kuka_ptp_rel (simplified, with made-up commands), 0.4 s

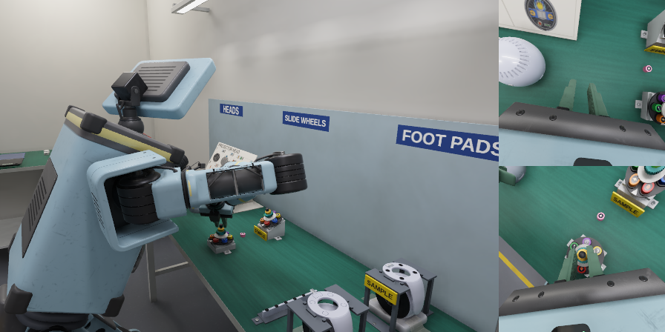R joints 124 23 -111 130 -131 59 75, 405 10 94, 38 39 -84, 71 -70 0, 19. L joints 80 64 -63 136 -131 81 60, 452 247 94, 49 -8 -87, -16 -99 0, 23. Torso joints 408. Base. Camera -130 -927 578, 56 79 -24, 82 -57 1

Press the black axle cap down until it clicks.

R: PTP_REL {A1 4.17, A2 -3.09, A3 1.23, A4 -4.93, A5 16.88, A6 0.53, A7 -8.07}
